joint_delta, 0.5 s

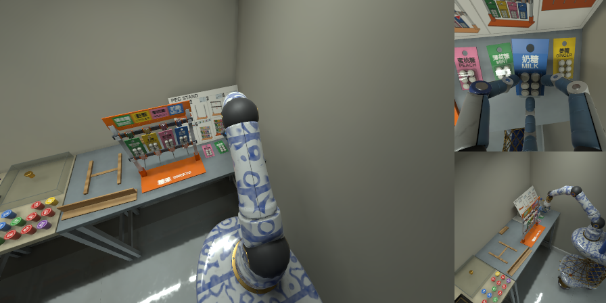R joints 7 46 -13 82 12 40 101, 641 -165 79, 22 -9 -97, -57 -82 -5, 43, tips 0 -30 146, 25 14 146, -26 15 146. Torso joints 536. Base. Head -22 48. Camera 13 121 739, 62 -25 -74, -38 -93 0

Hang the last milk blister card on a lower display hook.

R318381404796513152623485t500511497i487493495m512493496 B500500500
